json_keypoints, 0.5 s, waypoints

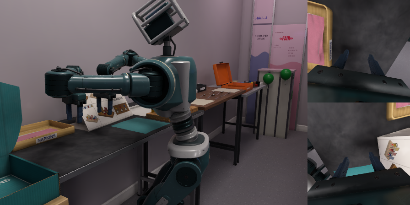R 362 -68 959, 3 -1 -100, 94 -33 3, 60. L 431 107 960, 3 -1 -100, -94 35 -4, 59. Base. Camera -184 1163 1263, 22 -96 -19, -97 -23 0
{"right": {"points": [357.6, -67.2, 1079.4, 323.8, -55.0, 958.0, 399.4, -81.9, 960.8]}, "left": {"points": [426.8, 108.6, 1080.0, 394.1, 120.8, 958.7, 467.7, 93.4, 961.5]}, "base": [0.0, 0.0, 0.000]}

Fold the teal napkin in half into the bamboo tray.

{"right": {"points": [301.2, -111.1, 1066.9, 262.9, -97.4, 947.1, 338.4, -124.9, 946.7]}, "left": {"points": [365.4, 65.1, 1067.4, 328.4, 78.7, 947.5, 401.8, 50.7, 947.4]}, "base": [-0.2, -1.3, 0.000]}
